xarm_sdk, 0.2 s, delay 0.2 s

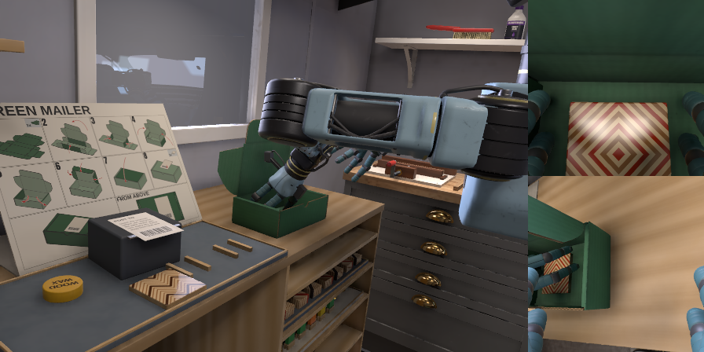R 468 -210 1020, 57 40 -71, -3 -86 -50, 112, tips 19 -66 131, 19 67 131, -19 66 131, -19 -66 131. L 560 17 912, 53 -2 -85, -4 -100 0, 99, tips 18 58 131, 19 -57 131, -19 -59 131, -19 60 131. Base. Camera 6 844 1226, 55 -80 -22, -81 -58 8
right.set_servo_cartesian([468.5, -210.0, 1019.7, -144.8, -29.0, -20.7])
right.set_gripper_position(850)
right.move_thumb(18.7, -66.1, 131.1)
right.move_index(18.6, 66.5, 131.1)
right.move_middle(-18.6, 66.5, 130.8)
right.move_ring(-18.6, -65.9, 131.3)
left.set_servo_cartesian([559.7, 17.5, 911.6, -179.9, -32.2, -2.1])
left.set_gripper_position(752)
left.move_thumb(18.5, 57.6, 131.4)
left.move_index(18.6, -57.4, 131.1)
left.move_middle(-18.6, -58.8, 131.2)
left.move_ring(-18.6, 59.7, 130.8)
base.move(0.0, 0.0, 0.0)

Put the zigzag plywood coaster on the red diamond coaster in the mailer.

right.set_servo_cartesian([468.4, -209.9, 1019.6, -144.8, -29.0, -20.7])
right.move_thumb(18.7, -66.2, 130.8)
right.move_index(18.6, 65.7, 130.5)
right.move_middle(-18.6, 66.4, 130.9)
right.move_ring(-18.6, -65.8, 131.3)
left.set_servo_cartesian([549.8, 22.5, 980.3, -179.8, -32.1, -1.7])
left.set_gripper_position(756)
left.move_thumb(18.5, 57.8, 131.3)
left.move_index(18.6, -57.8, 131.0)
left.move_middle(-18.6, -58.3, 131.3)
left.move_ring(-18.6, 58.1, 131.0)
base.move(-0.1, -0.1, 0.0)
